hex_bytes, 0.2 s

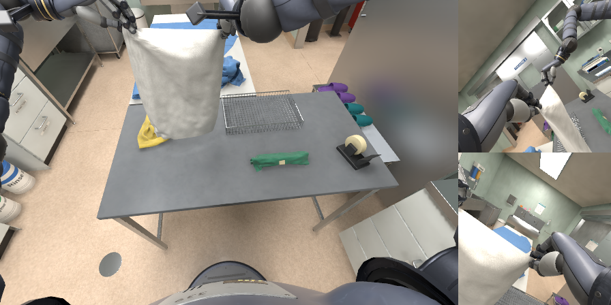R -16 219 534, -22 82 53, -12 -57 82, 0, tips 13 42 124, 22 51 126, 2 48 125, -13 47 121, -28 49 109. L -236 200 508, 68 71 16, -70 70 -16, 0, tips 12 -45 124, 22 -49 125, 3 -52 126, -13 -47 122, -27 -49 110. Base. Head -6 54. Camera 1531, 0 81 58, 100 0 0

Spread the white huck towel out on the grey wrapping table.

8278857C977477582EFFF8008008008008008008008008008008008008008008007A58218058077AA7A4FEE800800800800800800800800800800800800800800800800800800800800
